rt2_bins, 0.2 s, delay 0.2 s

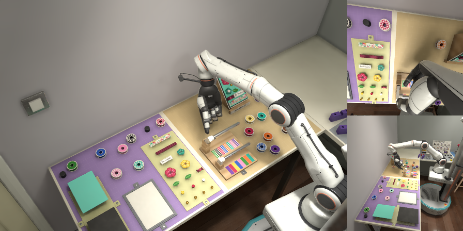R 562 259 935, -86 32 -40, 33 -25 -91, 26, tips 21 34 177, 21 99 178, 9 62 105, -14 58 93, -31 56 82. Base. Camera -227 791 2147, 58 -27 -77, -43 -90 0

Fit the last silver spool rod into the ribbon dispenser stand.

0 126 129 131 122 101 136 206 128 128 128 128 128 128 128 128 128 128 128 128 128 127 129 128 128 128
